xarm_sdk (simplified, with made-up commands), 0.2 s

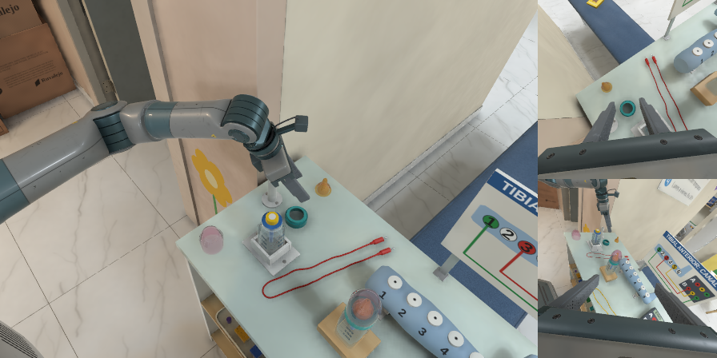R 400 -476 355, 69 43 -59, 68 -67 30, 128. L 711 -8 156, 39 -26 -89, -55 -83 0, 55. Base. Camera 254 -329 878, 46 42 -79, 69 -72 2
right.set_servo_cartesian([400.5, -475.5, 355.2, 153.1, -48.9, 66.2])
right.set_gripper_position(850)
left.set_servo_cartesian([710.9, -8.2, 155.8, 179.8, -27.6, -33.5])
left.set_gripper_position(366)
base.move(0.0, 0.0, 0.0)

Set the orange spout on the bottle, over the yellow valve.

right.set_servo_cartesian([400.3, -475.6, 355.2, 153.0, -48.9, 66.3])
left.set_servo_cartesian([762.1, -0.6, 130.8, 179.8, -28.1, -21.9])
